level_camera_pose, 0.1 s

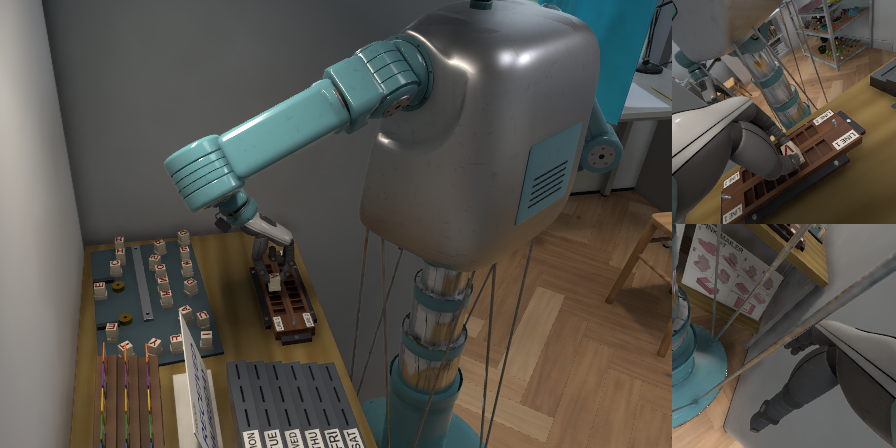R 279 874 1327, 15 99 -1, -98 15 9, 96, tips 15 -12 123, 21 106 124, 4 106 125. L -70 789 1048, 4 98 -20, -97 -1 -25, 6, tips 15 -31 124, 16 -61 125, 7 -45 63. Base. Camera 869, 4 53 85, 100 -7 0
R570719582515599499402515509096t500500500i500500500m500500500 L482697512504598480403499475006t500500500i500500500m500500500 B500500500

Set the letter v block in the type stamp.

L483698513505598481404500473000t501486495i502513496
